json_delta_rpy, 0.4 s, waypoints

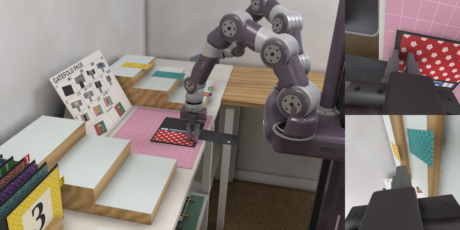R 509 -472 185, 95 0 -31, -31 1 -95, 0. L 410 29 16, -1 0 -100, 100 -3 -1, 17. Base. Camera 189 1340 713, 21 -89 -41, -97 -23 2

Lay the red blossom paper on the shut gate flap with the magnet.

{"right": {"position": {"x": 9.8, "y": -3.0, "z": -51.0}, "rotation": {"roll": -0.1, "pitch": 0.2, "yaw": 0.4}, "grip": 0.34}, "left": {"position": {"x": 0.4, "y": -0.6, "z": -4.7}, "rotation": {"roll": 0.0, "pitch": 3.3, "yaw": 0.8}}, "base": {"forward": 0.5, "left": 0.0, "turn_left": 0.0}}
